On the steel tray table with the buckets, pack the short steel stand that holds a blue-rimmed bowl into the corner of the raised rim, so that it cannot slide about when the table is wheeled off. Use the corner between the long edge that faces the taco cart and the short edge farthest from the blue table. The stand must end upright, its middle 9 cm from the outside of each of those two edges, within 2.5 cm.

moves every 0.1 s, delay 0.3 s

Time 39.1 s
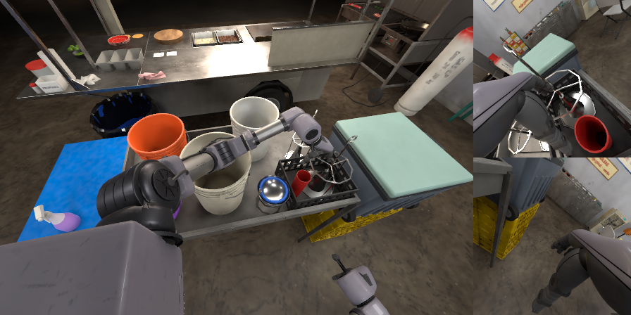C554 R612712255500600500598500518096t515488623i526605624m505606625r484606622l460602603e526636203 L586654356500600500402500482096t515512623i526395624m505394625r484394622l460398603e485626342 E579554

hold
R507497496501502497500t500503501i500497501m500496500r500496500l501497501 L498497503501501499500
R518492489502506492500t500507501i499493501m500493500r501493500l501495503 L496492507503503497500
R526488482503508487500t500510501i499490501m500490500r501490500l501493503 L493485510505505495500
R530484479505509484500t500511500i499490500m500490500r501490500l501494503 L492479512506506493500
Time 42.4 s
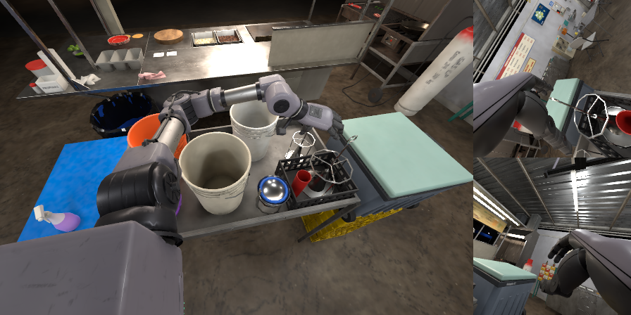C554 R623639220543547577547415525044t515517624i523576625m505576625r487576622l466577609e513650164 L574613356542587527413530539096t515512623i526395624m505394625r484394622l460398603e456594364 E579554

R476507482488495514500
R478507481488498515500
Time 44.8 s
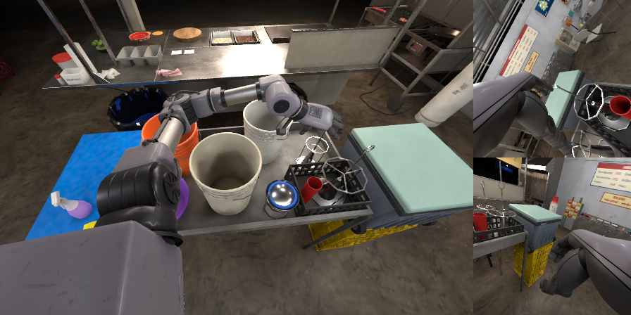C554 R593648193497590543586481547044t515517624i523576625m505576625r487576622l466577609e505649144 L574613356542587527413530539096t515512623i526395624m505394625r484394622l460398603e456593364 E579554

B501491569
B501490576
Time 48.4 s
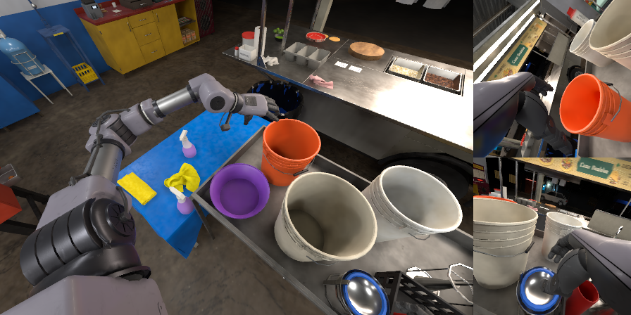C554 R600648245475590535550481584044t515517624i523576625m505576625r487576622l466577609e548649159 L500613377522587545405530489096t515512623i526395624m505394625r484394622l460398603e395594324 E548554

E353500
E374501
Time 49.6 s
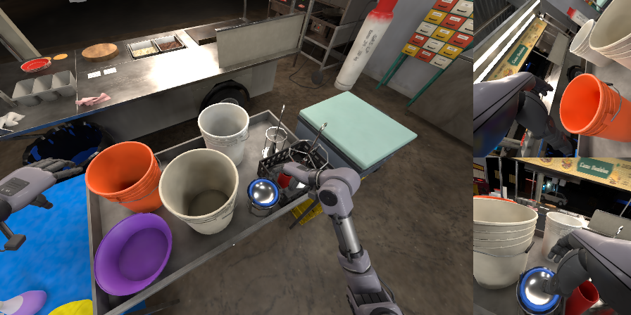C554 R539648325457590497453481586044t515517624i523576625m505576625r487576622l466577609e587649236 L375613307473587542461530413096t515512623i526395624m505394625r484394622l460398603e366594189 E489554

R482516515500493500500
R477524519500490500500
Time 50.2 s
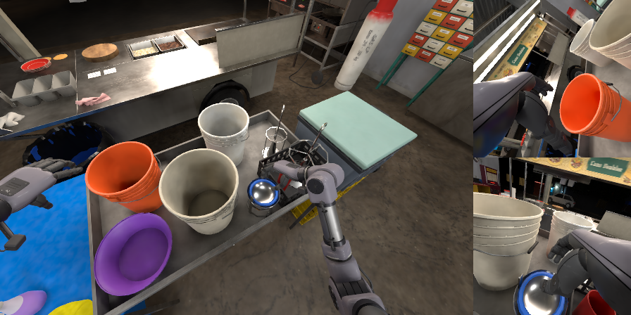C554 R531656331458590492444481581044t515517624i523576625m505576625r487576622l466577609e577650242 L375613307473587542461530413096t515512623i526395624m505394625r484394622l460398603e366594189 E489554

R489527509501492500500
R494516505501495500500
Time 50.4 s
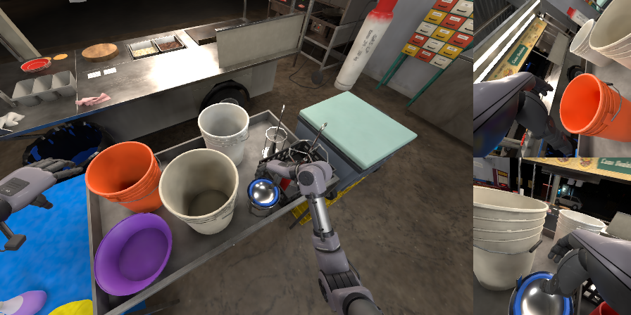C554 R526664336459590487436481574044t515517624i523576625m505576625r487576622l466577609e568649248 L375613307473587542461530413096t515512623i526395624m505394625r484394622l460398603e366594189 E489554

hold
hold
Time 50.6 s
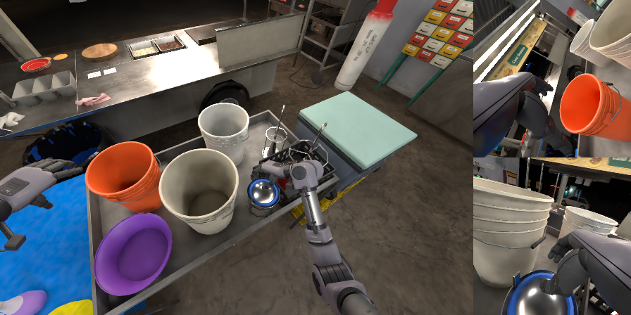C554 R524670338460590485431481570044t515517624i523576625m505576625r487576622l466577609e566648250 L375613307473587542461530413096t515512623i526395624m505394625r484394622l460398603e366594189 E489554

R501500500
hold
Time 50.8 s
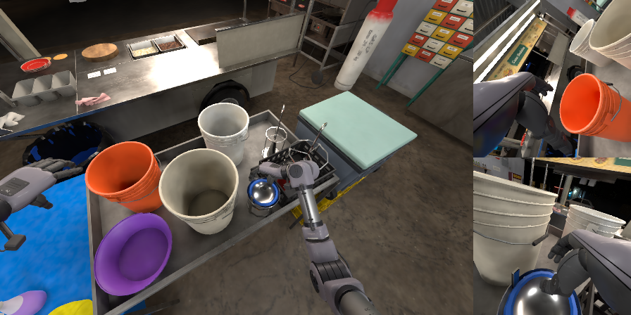C554 R523671338460590484430481569044t515517624i523576625m505576625r487576622l466577609e565647251 L375613307473587542461530413096t515512623i526395624m505394625r484394622l460398603e366594189 E489554

hold
R493507507
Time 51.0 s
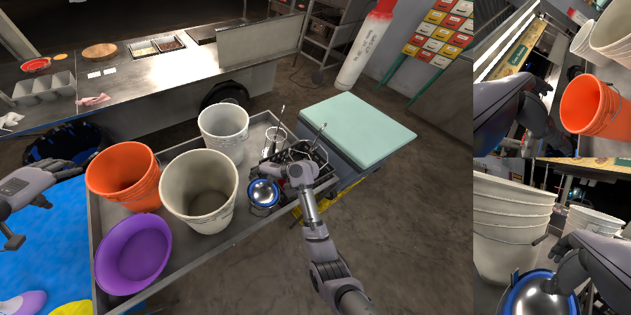C554 R523671338460590484430481569044t515517624i523576625m505576625r487576622l466577609e565647251 L375613307473587542461530413096t515512623i526395624m505394625r484394622l460398603e366594189 E489554

R486515514
R487525513
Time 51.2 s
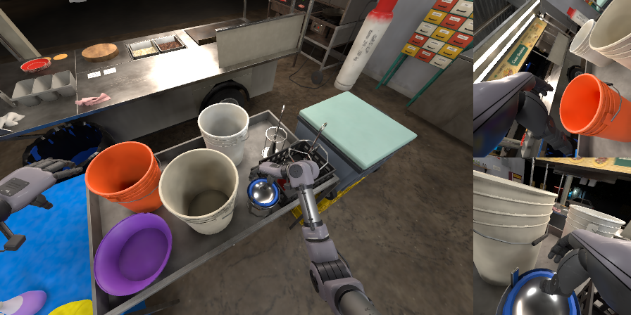C554 R523671338460590485430481569044t515517624i523576625m505576625r487576622l466577609e565647251 L375613307473587542461530413096t515512623i526395624m505394625r484394622l460398603e366594189 E489554

R494531507500501500500t500502500i500499500m500499500r500498500l500499500
R499531501t500505500i500496500m500495500r500495500l501496500
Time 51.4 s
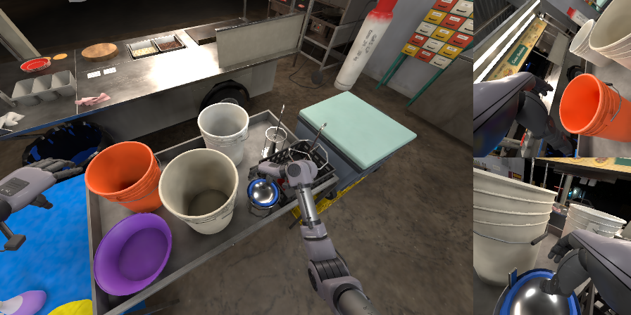C554 R520674341460590484430481569044t515517624i523576625m505576625r487576622l466577609e562646254 L375613307473587542461530413096t515512623i526395624m505394625r484394622l460398603e366594189 E489554

R499523500l501496500
R499513500t500504500i500499500m500499500l501496500
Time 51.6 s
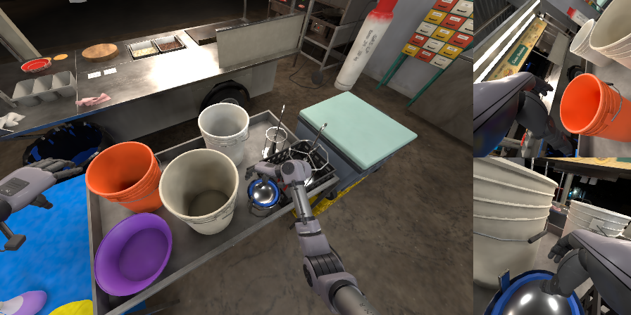C554 R519681343460590484430481569044t515517624i523576625m505576625r487576622l466577609e560646255 L375613307473587542461530413096t515512623i526395624m505394625r484394622l460398603e366594189 E489554

Rt501515497i499493499m500497499
Rt500501500i500499500m500499500l500499500
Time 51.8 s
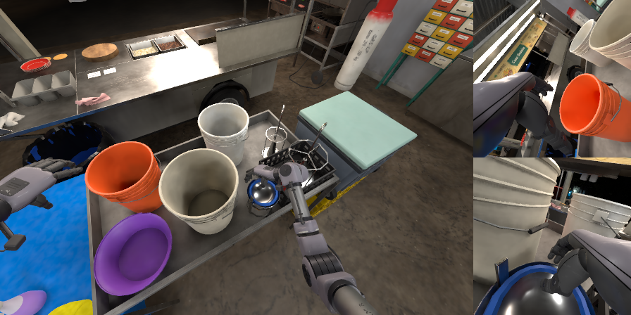C554 R519686343460590484430481569037t515521624i523573625m505572625r487572622l466574609e560646255 L375613307473587542461530413096t515512623i526395624m505394625r484394622l460398603e366594189 E489554

Rt500507499i500496500m500497500
Rt499496502i500501501m500500501r500498500l500498500
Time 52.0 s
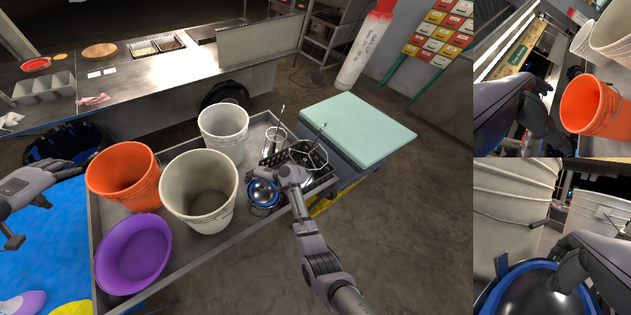C554 R519687343460590485430481569035t515523624i523573625m505572625r487571622l467573609e559646255 L375613307473587542461530413096t515512623i526395624m505394625r484394622l460398603e366594189 E489554

Rt499501501i500497501m500497501r500495500l501495500
Rt500501501i500496500m500495500r500495500
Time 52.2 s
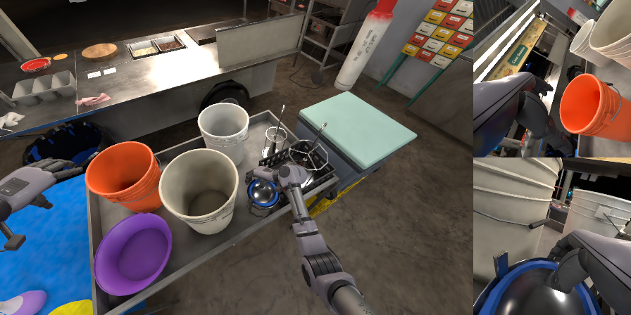C554 R519687343460590485431481569027t516528623i523570625m505571625r487571622l467572609e559646255 L375613307473587542461530413096t515512623i526395624m505394625r484394622l460398603e366594189 E489554

Rt500504500i499494500m500494500r500495500l501495500
Rt500505500i499494500m500494500r500495500l501495500
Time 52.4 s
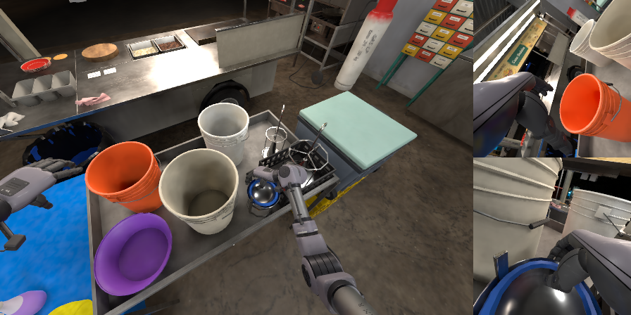C554 R519687343460590485431481569027t515527624i522569626m505570626r487569622l467570609e559646255 L375613307473587542461530413096t515512623i526395624m505394625r484394622l460398603e366594189 E489554

Rt500504500i500495500m500495500r500495500l501495500
Rt500504500i499494500m500494500r500495500l501495500
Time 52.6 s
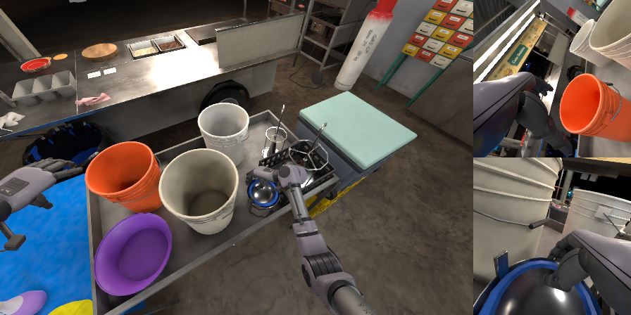C554 R519687343460590485431481569023t515529625i522566625m505567625r487567622l468568610e559646254 L375613307473587542461530413096t515512623i526395624m505394625r484394622l460398603e366594189 E489554

Rt500504500i499494500m500494500r500495500l501494500
Rt500505500i499494500m500494500r500495500l501494500
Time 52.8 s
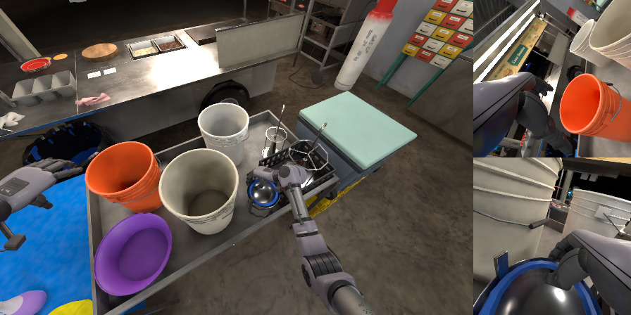C554 R519687343460590485431481569015t515532625i522562626m505562626r488563622l468564610e559646254 L375613307473587542461530413096t515512623i526395624m505394625r484394622l460398603e366594189 E489554

Rt500505500i500499500m500494500r500494500l501494500
Rt500501500i500500499m500494500r501494500l501494500
